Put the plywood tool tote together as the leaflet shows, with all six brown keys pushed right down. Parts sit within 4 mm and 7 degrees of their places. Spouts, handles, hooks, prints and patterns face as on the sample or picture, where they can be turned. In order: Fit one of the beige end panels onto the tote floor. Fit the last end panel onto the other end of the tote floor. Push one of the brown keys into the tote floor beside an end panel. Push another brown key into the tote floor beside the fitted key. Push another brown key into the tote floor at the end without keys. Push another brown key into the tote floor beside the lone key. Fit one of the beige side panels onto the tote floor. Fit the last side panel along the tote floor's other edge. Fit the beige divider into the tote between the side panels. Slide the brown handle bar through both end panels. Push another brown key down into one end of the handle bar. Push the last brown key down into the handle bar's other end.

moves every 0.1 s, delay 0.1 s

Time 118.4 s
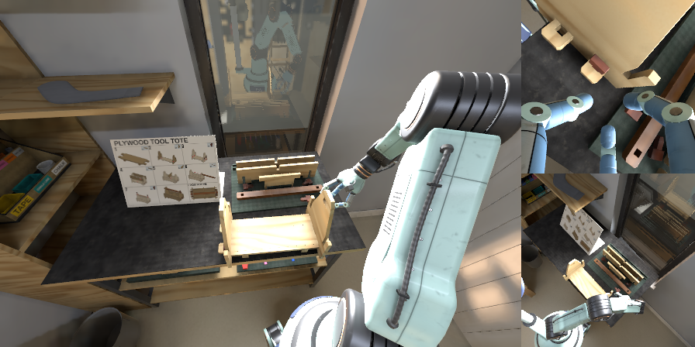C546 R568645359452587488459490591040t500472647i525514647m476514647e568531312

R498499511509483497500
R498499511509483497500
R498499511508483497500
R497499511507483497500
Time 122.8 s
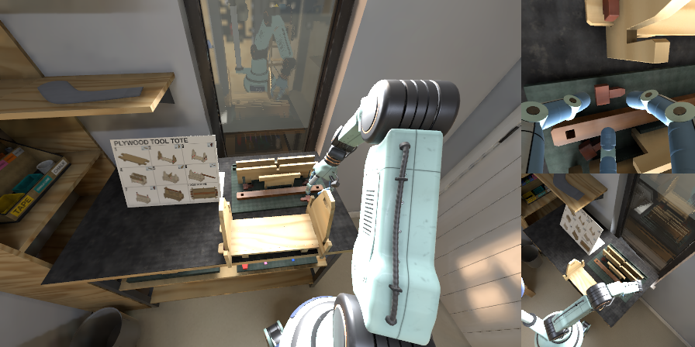C546 R557652375470595487417481552047t500469647i528516647m473516647e558536320

R502499501493518502500
R502499500493518502500
R502499500493517503500
R503499499493518503500
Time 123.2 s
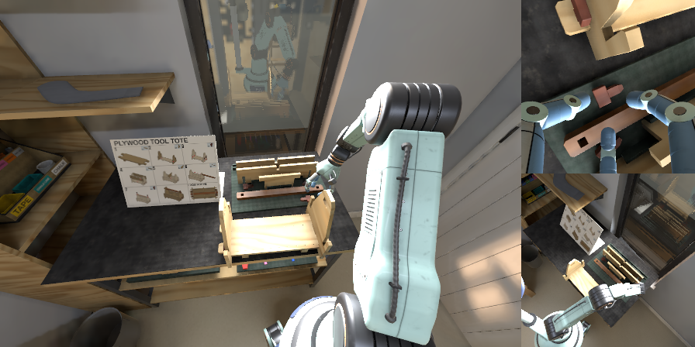C546 R558651375463592486434485574047t500469647i528516647m473516647e561537321

R502499500493518502500
R502498500493517502500
R502499500492517502500
R502499500492517502500
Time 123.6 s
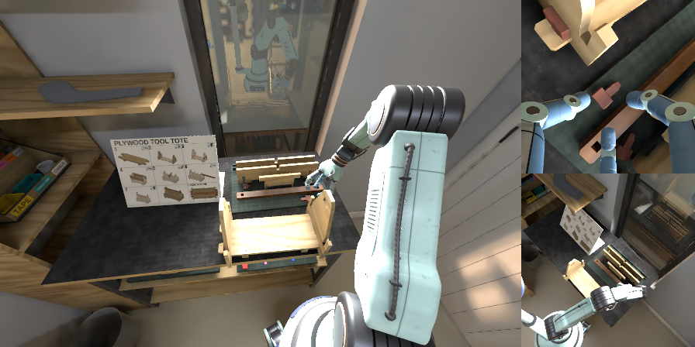C546 R559650375457589486457493590047t500469647i528516647m473516647e564539321

R502499500492517502500
R502499499492517502500
R502499499491517503500
R502499499491517503500
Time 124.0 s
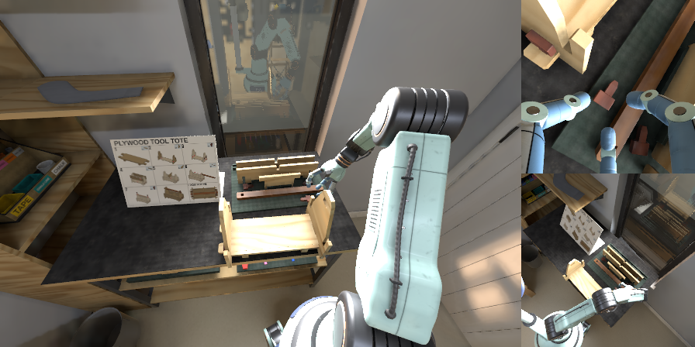C546 R560650375450586487481504598047t500469647i528516647m473516647e566540322

R503499500491517502500
R503499500491516502500
R502499500490517502500
R502499500490516502500
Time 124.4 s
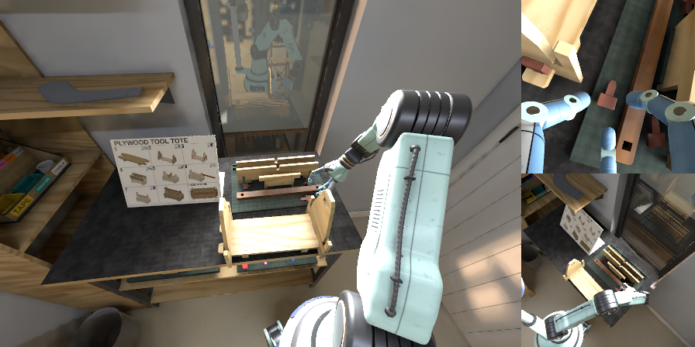C546 R560649375444582489510520598047t500469647i528516647m473516647e569541322

R502499499490516502500
R502499499490516503500
R502500500490516503500
R502500500490516503500
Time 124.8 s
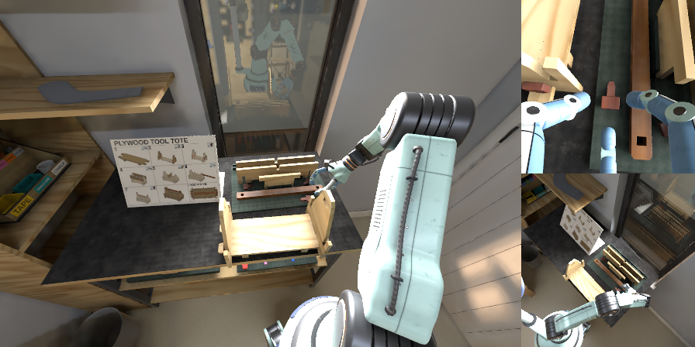C546 R561649375439578491528533590047t500469647i528516647m473516647e571542322

R502499500489516503500
R502499499489516503500
R502499499489515503500
R501500499488515503500
